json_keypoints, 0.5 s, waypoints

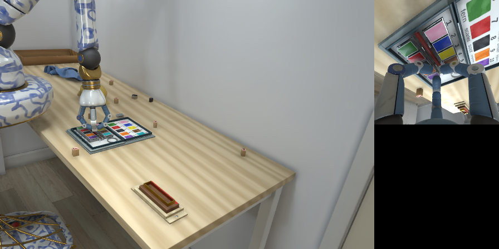R 294 -196 30, -1 -19 -98, 53 -83 16, 17, tips 0 -16 132, 14 8 133, -15 8 132. Base. Camera -162 -1103 517, 65 65 -40, 74 -66 12
{"arm": {"points": [294.9, -173.7, 147.9, 284.4, -180.9, 27.2, 304.0, -211.9, 33.0], "thumb": [0.0, -16.5, 132.2], "index": [14.3, 8.2, 132.7], "middle": [-14.6, 8.5, 132.3]}, "base": [0.0, 0.0, 0.000]}

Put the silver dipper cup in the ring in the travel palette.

{"arm": {"points": [352.4, -130.0, 187.2, 335.3, -123.2, 64.6, 369.7, -174.6, 72.8], "thumb": [0.0, -29.6, 133.7], "index": [25.7, 14.4, 132.7], "middle": [-24.8, 14.6, 132.3]}}
